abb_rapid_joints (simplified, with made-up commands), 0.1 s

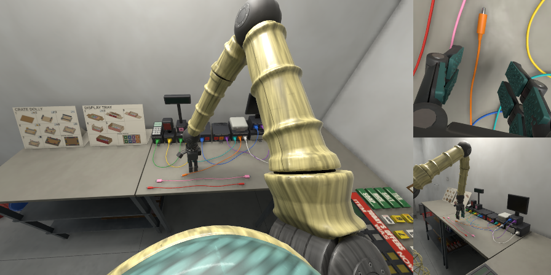R joints 128 18 14 119 -63 -22 -19, 627 -199 72, 1 4 -100, 97 -26 0, 59. Torso joints 727. Base. Head -27 42. Camera 125 -38 762, 66 -34 -67, -46 -89 0
MoveAbsJ [128.2,17.5,14.0,118.5,-62.6,-21.8,-19.3], v10, fine, tool0;
g_MoveTo 59.4;
Set_torso [727.0];
Set_base [0.0,0.0,0.0];
Set_head [-27.1,41.9];

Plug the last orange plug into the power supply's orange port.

MoveAbsJ [126.9,16.1,16.8,118.6,-64.8,-22.2,-22.3], v300, fine, tool0;
